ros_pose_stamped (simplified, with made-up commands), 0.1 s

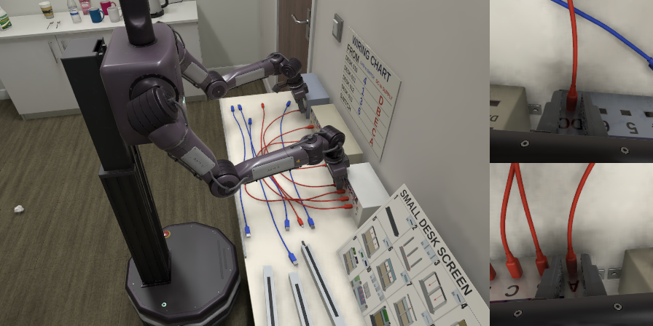R 622 -140 798, 22 0 -98, 0 100 0, 23. L 624 350 798, 26 0 -97, 1 100 0, 23. Base. Camera 211 -1009 1699, 8 75 -65, 99 -14 -4
right_pose: {position: {x: 0.6217, y: -0.1395, z: 0.7976}, orientation: {x: 0.002, y: 0.994, z: 0.002, w: 0.112}}
right_gripper: {position: 0.0225}
left_pose: {position: {x: 0.6237, y: 0.3505, z: 0.7984}, orientation: {x: 0.006, y: 0.991, z: 0.000, w: 0.131}}
left_gripper: {position: 0.0225}
base: {forward: 0.0000, left: 0.0000, turn_left: 0.000}

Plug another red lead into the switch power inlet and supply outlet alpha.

right_pose: {position: {x: 0.6221, y: -0.1393, z: 0.7982}, orientation: {x: 0.001, y: 0.994, z: 0.002, w: 0.112}}
right_gripper: {position: 0.0237}
left_pose: {position: {x: 0.6236, y: 0.3504, z: 0.7985}, orientation: {x: 0.006, y: 0.991, z: 0.000, w: 0.131}}
base: {forward: 0.0001, left: 0.0000, turn_left: 0.000}
